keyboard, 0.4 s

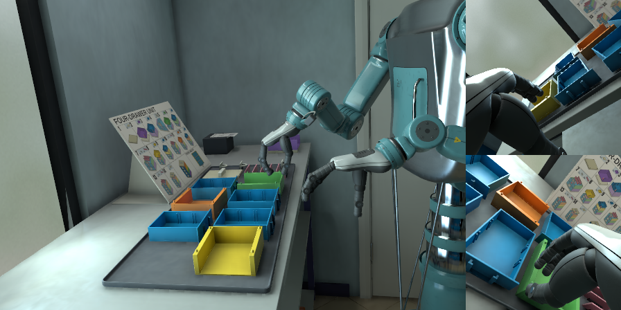R 94 297 1005, -2 100 -4, -95 -1 32, 24, tips 15 28 124, 21 66 125, 4 66 125. L 180 302 746, -42 91 1, 91 42 -2, 96, tips 15 12 123, 21 -106 124, 4 -106 125. Base. Camera 1184, -2 23 97, 100 9 0

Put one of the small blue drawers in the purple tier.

R> a10 f11 s54 i2 q7 l1
